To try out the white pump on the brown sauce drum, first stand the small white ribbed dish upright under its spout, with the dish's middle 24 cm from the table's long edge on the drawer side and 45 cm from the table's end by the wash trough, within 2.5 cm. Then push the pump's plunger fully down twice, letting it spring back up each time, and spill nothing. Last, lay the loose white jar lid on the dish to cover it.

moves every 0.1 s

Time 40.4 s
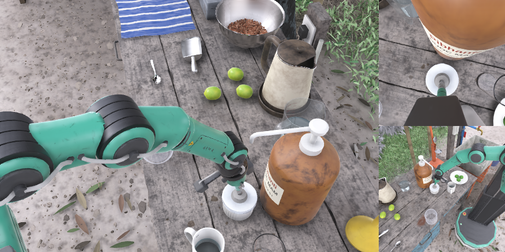C552 R537743380521597512552499414000e474622343

R502507503
R501510503501500499500
R500512502
R501511501
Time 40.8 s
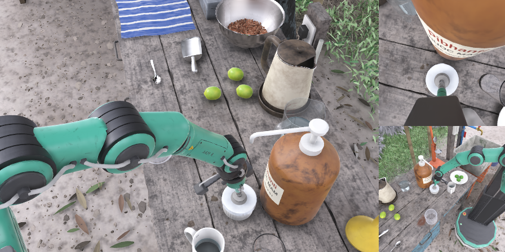C552 R537747380521597512552500414000e474626343

R501507501
hold
hold
hold
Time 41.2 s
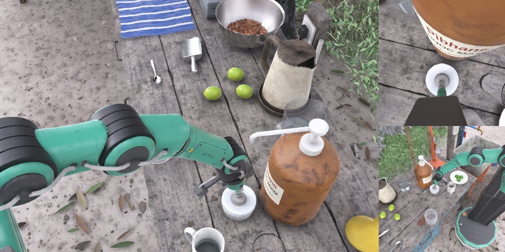C552 R537748380521597512552500414000e474627343

R501502502500500500530
hold
hold
hold
